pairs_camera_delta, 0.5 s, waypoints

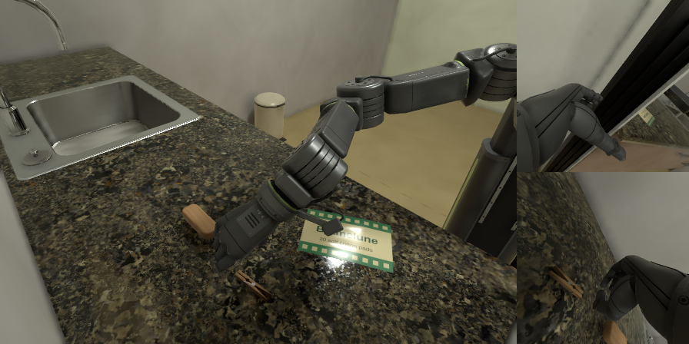R -41 141 491, -31 61 73, -73 34 -60, 0, tips 15 29 90, 16 48 92, 5 36 62, -8 34 55, -18 33 49. L 625 135 361, -71 -13 69, 63 -54 55, 81, tips 13 10 103, 18 -89 104, 3 -89 105, -11 -90 102, -24 -88 86. Camera 1361, 0 -80 -60

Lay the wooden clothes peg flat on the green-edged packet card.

R: position x=+11 y=+41 z=+25 rotation rx=+0.3 ry=-3.6 rz=-5.4 grip=+13 thumb thumb_x=-1 thumb_y=-8 thumb_z=+0 index index_x=-1 index_y=+10 index_z=+0 middle middle_x=+0 middle_y=+0 middle_z=+1 ring ring_x=+0 ring_y=+0 ring_z=+0 little little_x=+0 little_y=+0 little_z=+1 | L: position x=+0 y=+0 z=+0 rotation rx=+0.0 ry=-0.1 rz=+0.0
